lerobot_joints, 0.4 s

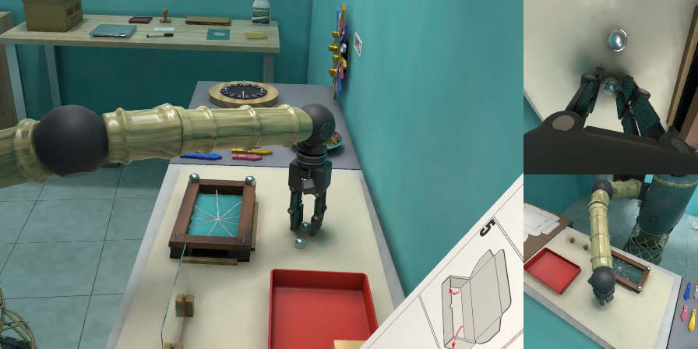R joints 111 9 57 54 -56 -81 -31, 965 -19 38, 0 0 -100, -92 40 0, 32. Torso joints 408. Base. Camera 866 -1094 694, 0 89 -45, 100 2 3
{"j1.pos": 111.3, "j2.pos": 9.1, "j3.pos": 57.1, "j4.pos": 54.0, "j5.pos": -55.6, "j6.pos": -80.7, "j7.pos": -30.9, "grip.pos": 29, "t1.pos": 407.9, "forward.pos": 0.0, "left.pos": 0.0, "turn_left.pos": 0.0}

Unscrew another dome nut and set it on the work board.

{"j1.pos": 114.5, "j2.pos": 7.9, "j3.pos": 53.5, "j4.pos": 53.0, "j5.pos": -50.8, "j6.pos": -80.9, "j7.pos": -0.3, "grip.pos": 29, "t1.pos": 406.6, "forward.pos": 0.0, "left.pos": 0.0, "turn_left.pos": 0.0}
